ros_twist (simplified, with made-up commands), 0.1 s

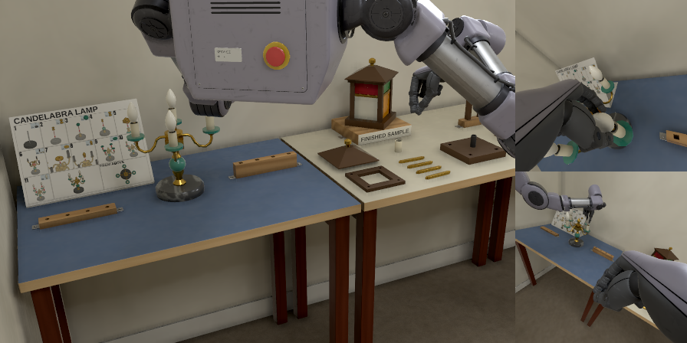R 395 -256 376, -21 25 -94, 66 75 5, 0, tips 15 41 124, 21 52 125, 5 49 125, -12 41 60, -27 39 55. L 604 396 295, 1 -1 -100, -14 -99 1, 37, tips 15 -21 124, 23 -73 125, 5 -73 125, -11 -40 66, -27 -38 59. Base. Camera -1037 -350 831, 86 31 -40, 32 -95 -5

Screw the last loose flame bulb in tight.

right_twist: {linear: {x: 0.000, y: 0.000, z: 0.000}, angular: {x: 0.00, y: 0.00, z: 0.00}}
right_gripper: {position: 0.000}
right_thumb: {thumb_x: 0.000, thumb_y: 0.000, thumb_z: 0.000}
right_index: {index_x: 0.000, index_y: 0.000, index_z: 0.000}
right_middle: {middle_x: 0.000, middle_y: 0.000, middle_z: 0.000}
right_ring: {ring_x: 0.000, ring_y: 0.000, ring_z: 0.000}
right_little: {little_x: 0.000, little_y: 0.000, little_z: 0.000}
left_twist: {linear: {x: -0.003, y: 0.000, z: 0.004}, angular: {x: 0.05, y: 0.02, z: 1.54}}
left_gripper: {position: 0.038}
left_thumb: {thumb_x: 0.000, thumb_y: 0.000, thumb_z: 0.000}
left_index: {index_x: 0.000, index_y: 0.000, index_z: 0.000}
left_middle: {middle_x: 0.000, middle_y: 0.000, middle_z: 0.000}
left_ring: {ring_x: 0.000, ring_y: 0.000, ring_z: 0.000}
left_little: {little_x: 0.000, little_y: 0.000, little_z: 0.000}
cmd_vel: {linear: {x: 0.000, y: 0.000}, angular: {z: 0.00}}
